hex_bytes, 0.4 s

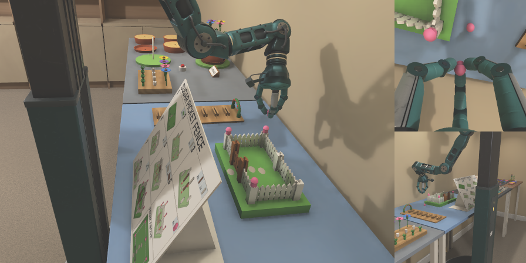R 259 435 879, 6 100 4, 9 -5 100, 13, tips 0 -16 152, 13 7 152, -13 7 152. Base. Camera 559, 3 51 86, 100 -5 0

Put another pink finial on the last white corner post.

50E30A7388217CE943FFF800800800800800800800800800800800800
